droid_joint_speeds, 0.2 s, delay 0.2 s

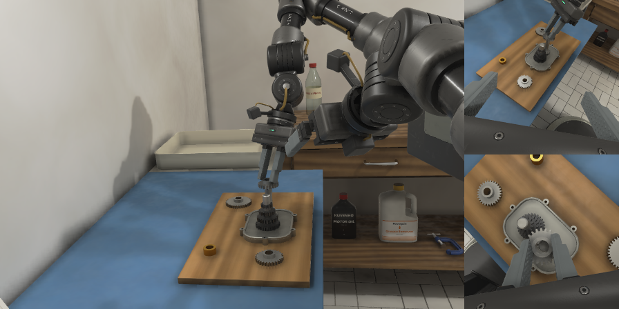R joints -39 129 17 143 -27 -17 -61, 408 -304 137, 35 27 -90, 61 -79 0, 25. L joints 89 39 -65 142 -54 -4 -69, 383 22 294, 12 -82 -56, -99 -11 -6, 110. Torso joints 691. Camera 641 731 511, -14 -95 -28, -98 17 -8

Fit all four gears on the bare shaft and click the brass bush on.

[-0.07, 0.00, 0.01, -0.01, 0.02, -0.04, -0.02, 1.00, -0.01, 0.01, 0.00, 0.00, 0.00, 0.01, -0.01, 0.00, 0.000]
